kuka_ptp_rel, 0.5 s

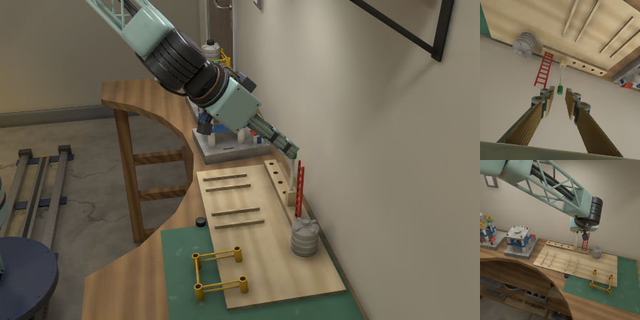R joints 40 44 83 60 42 -98, 938 -505 205, 68 19 -71, -27 96 0, 32. Torso joints 24. Camera 662 -1455 772, 16 84 -53, 98 -19 -1

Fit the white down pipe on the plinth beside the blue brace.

PTP_REL {A1 -0.69, A2 1.19, A3 -0.84, A4 0.45, A5 -0.66, A6 -0.04}
